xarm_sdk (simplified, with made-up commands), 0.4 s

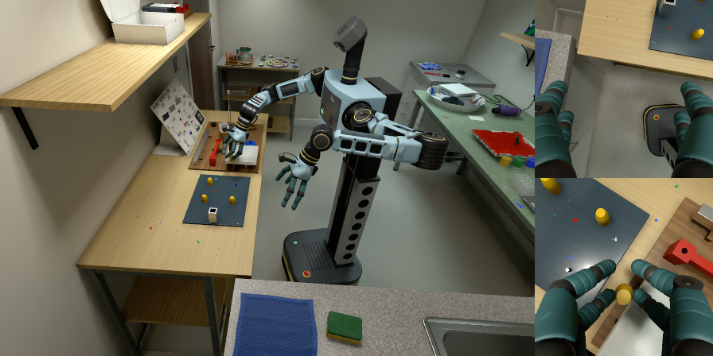R 547 -57 111, 45 15 -88, 33 -95 0, 14, tips 19 -15 131, 19 15 131, -19 17 131, -19 -17 131. L 402 391 239, 42 -4 -91, -9 -100 0, 112, tips 19 66 131, 19 -66 131, -19 -66 131, -19 66 131. Base. Camera 648 1140 886, -19 -77 -60, -98 21 4
right.set_servo_cartesian([546.7, -57.0, 110.7, 179.9, -28.3, 19.1])
right.set_gripper_position(110)
right.move_thumb(18.6, -15.4, 131.0)
right.move_index(18.6, 15.2, 130.9)
right.move_middle(-18.6, 16.9, 131.3)
right.move_ring(-18.6, -17.1, 131.4)
left.set_servo_cartesian([402.2, 390.8, 238.6, -179.9, -24.9, -5.1])
left.set_gripper_position(850)
left.move_thumb(18.6, 66.1, 131.0)
left.move_index(18.6, -66.1, 131.0)
left.move_middle(-18.6, -66.1, 131.0)
left.move_ring(-18.6, 66.1, 131.0)
base.move(0.0, 0.0, 0.0)

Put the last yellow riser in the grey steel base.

right.set_servo_cartesian([527.7, 40.2, 87.0, 179.9, -28.1, 24.9])
right.set_gripper_position(112)
right.move_thumb(18.6, -16.0, 131.6)
right.move_index(18.6, 15.1, 131.2)
right.move_middle(-18.6, 6.9, 128.3)
right.move_ring(-18.6, -7.7, 128.4)
left.set_servo_cartesian([402.0, 391.1, 238.6, -179.9, -25.0, -5.1])
base.move(0.0, 0.1, 0.0)
